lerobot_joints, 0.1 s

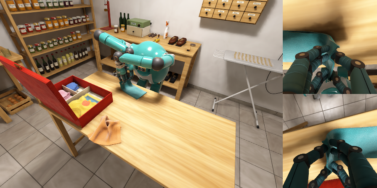R joints 149 51 -93 124 110 -73 20, 374 -14 69, 9 2 -100, 18 98 4, 0, tips 0 -11 145, 12 6 147, -12 7 147. L joints 135 39 -81 94 -69 92 -16, 447 -27 68, -8 5 -100, -18 -98 -4, 0, tips 0 9 145, 12 -7 145, -12 -6 147. Torso joints 326. Base. Camera 1203 565 714, -69 -36 -63, -50 86 5
{"right_j1.pos": 149.2, "right_j2.pos": 50.9, "right_j3.pos": -93.3, "right_j4.pos": 124.0, "right_j5.pos": 109.6, "right_j6.pos": -72.5, "right_j7.pos": 20.4, "right_grip.pos": 0, "right_thumb_x.pos": 0.0, "right_thumb_y.pos": -10.9, "right_thumb_z.pos": 145.2, "right_index_x.pos": 11.5, "right_index_y.pos": 5.8, "right_index_z.pos": 147.1, "right_middle_x.pos": -11.5, "right_middle_y.pos": 7.1, "right_middle_z.pos": 146.5, "left_j1.pos": 134.5, "left_j2.pos": 38.5, "left_j3.pos": -81.1, "left_j4.pos": 93.9, "left_j5.pos": -69.3, "left_j6.pos": 91.7, "left_j7.pos": -16.2, "left_grip.pos": 0, "left_thumb_x.pos": 0.0, "left_thumb_y.pos": 9.2, "left_thumb_z.pos": 145.5, "left_index_x.pos": 11.5, "left_index_y.pos": -7.5, "left_index_z.pos": 145.4, "left_middle_x.pos": -11.5, "left_middle_y.pos": -6.5, "left_middle_z.pos": 146.9, "t1.pos": 326.2, "forward.pos": 0.0, "left.pos": 0.0, "turn_left.pos": 0.0}

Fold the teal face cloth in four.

{"right_j1.pos": 151.4, "right_j2.pos": 47.2, "right_j3.pos": -93.8, "right_j4.pos": 119.8, "right_j5.pos": 112.7, "right_j6.pos": -74.3, "right_j7.pos": 19.3, "right_grip.pos": 0, "right_thumb_x.pos": 0.0, "right_thumb_y.pos": 15.7, "right_thumb_z.pos": 129.6, "right_index_x.pos": 11.5, "right_index_y.pos": -16.5, "right_index_z.pos": 134.7, "right_middle_x.pos": -11.5, "right_middle_y.pos": -14.2, "right_middle_z.pos": 134.8, "left_j1.pos": 134.1, "left_j2.pos": 42.1, "left_j3.pos": -79.8, "left_j4.pos": 95.6, "left_j5.pos": -68.4, "left_j6.pos": 91.3, "left_j7.pos": -17.2, "left_grip.pos": 0, "left_thumb_x.pos": 0.0, "left_thumb_y.pos": -18.3, "left_thumb_z.pos": 129.2, "left_index_x.pos": 11.5, "left_index_y.pos": 11.4, "left_index_z.pos": 136.1, "left_middle_x.pos": -11.5, "left_middle_y.pos": 15.7, "left_middle_z.pos": 135.1, "t1.pos": 326.0, "forward.pos": 0.2, "left.pos": 0.1, "turn_left.pos": 0.0}
